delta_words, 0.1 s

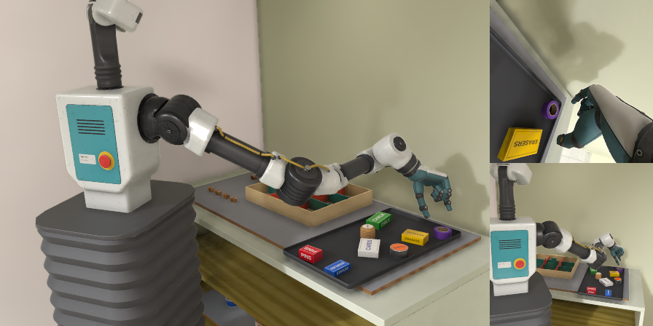R 508 590 1394, 23 88 -42, 87 1 49, 48, tips 15 3 125, 15 90 126, 6 43 75, -10 40 66, -21 39 59. Base. Camera 689, -2 29 96, 100 6 0

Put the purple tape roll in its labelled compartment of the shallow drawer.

R right 0 close 13t500511499i500491500m500500500r500500500l499500500 B500500500
